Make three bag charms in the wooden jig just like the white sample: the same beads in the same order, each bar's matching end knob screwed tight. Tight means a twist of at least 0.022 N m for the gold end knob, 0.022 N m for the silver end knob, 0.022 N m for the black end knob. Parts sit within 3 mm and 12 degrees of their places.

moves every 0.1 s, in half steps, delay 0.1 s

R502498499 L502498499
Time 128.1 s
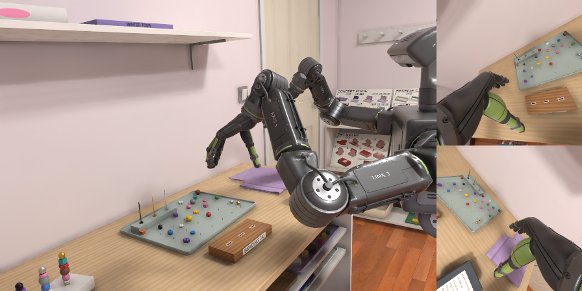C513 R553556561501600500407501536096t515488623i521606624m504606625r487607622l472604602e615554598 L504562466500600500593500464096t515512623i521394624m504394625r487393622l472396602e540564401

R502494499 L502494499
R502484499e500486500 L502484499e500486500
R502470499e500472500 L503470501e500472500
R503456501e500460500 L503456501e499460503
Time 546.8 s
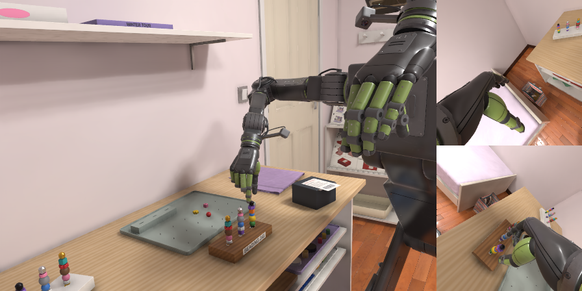C513 R516595491501600500458501409064t515502626i520593627m506569619r490540567l479539559e544525584 L549527364500600500586500552096t515512623i521394624m504394625r487393622l472396602e622529352

Rt500485497i502510498m500530507
Ri502505499m500515500
Rm500510499
Ri501502499
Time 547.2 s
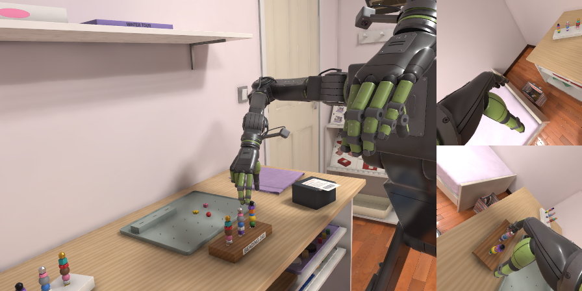C513 R516595491501600500458501409096t515488623i523604625m506603626r490540567l479539559e544525584 L549527364500600500586500552096t515512623i521394624m504394625r487393622l472396602e622529352

hold
Rt500514502i500492500m500491500
R503498501500508500500t500518502i500490500m500488500
R503496501500516500500t500516501m500488500
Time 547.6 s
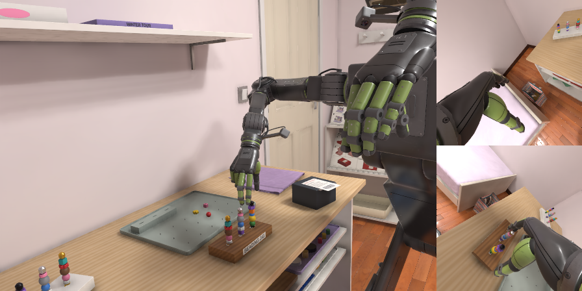C513 R516595492501600500456501410083t515499625i523595626m506598625r490540567l479539559e544525584 L549527364500600500586500552096t515512623i521394624m504394625r487393622l472396602e622529352

R503494501500524500500t500511500i500490500m500488500
R503494501500530500500t500512500i500489500m500488500
R503494501501532502500t500514500i500489500m500488500
R502492499501532502500t500512500i500490500m500488500
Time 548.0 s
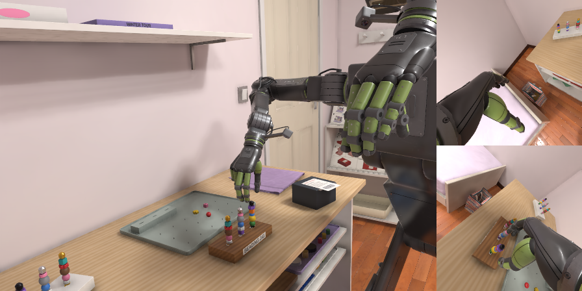C513 R516594492501600501439501421054t515514625i523583626m506584625r490540567l479539559e543525584 L549527365500600500586500552096t515512623i521394624m504394625r487393622l472396602e622529352

R493488497500532500500t500510500i500488500m500488500
R488488496500532500500t500509500i500488500m500488500
R485488495500532500500t500502500i500494500m500495500
R485488495500532500500t500505499i500497499m500497499r500500499
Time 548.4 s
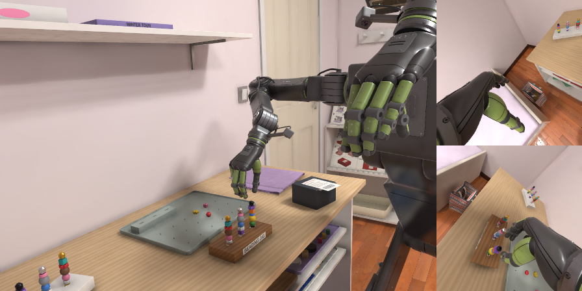C513 R514592491501600500422501438030t515525625i523570626m506570625r490540567l479539559e539524581 L549527364500600500586500552096t515512623i521394624m504394625r487393622l472396602e622529352

R487488494500532500500t500503500i500496500m500495500
R490490495501532502500t500506498i500496499m500497499
R495496496501532502500t500499500i500499500m500500501
R498502497500532500500t500503500i500499500m500499500
